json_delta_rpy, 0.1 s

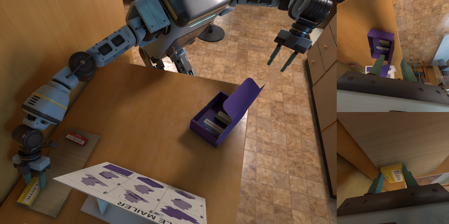R 281 -955 784, 31 -44 -84, 81 58 -1, 50. L 576 11 1031, 7 -46 -88, 99 12 1, 45. Base. Camera 752 -691 1544, -44 37 -82, 64 77 1

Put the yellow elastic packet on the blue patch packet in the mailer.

{"right": {"position": {"x": 0.3, "y": 0.2, "z": 10.1}, "rotation": {"roll": -0.1, "pitch": 0.1, "yaw": 0.0}, "grip": 0.37}}
